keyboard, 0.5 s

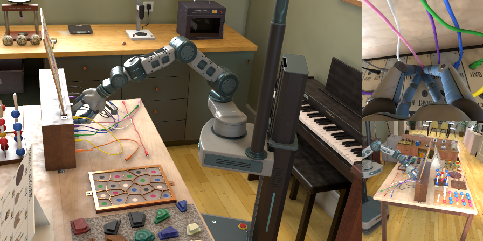R -388 842 1620, -69 72 -5, -46 -49 -74, 11, tips 0 -17 157, 17 0 157, 0 13 156, -16 0 157. Base. Camera 925, 3 45 89, 100 -7 0

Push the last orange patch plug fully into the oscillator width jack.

> d39 r26 w7 q1 z14 index -1 0 0 middle 0 1 0
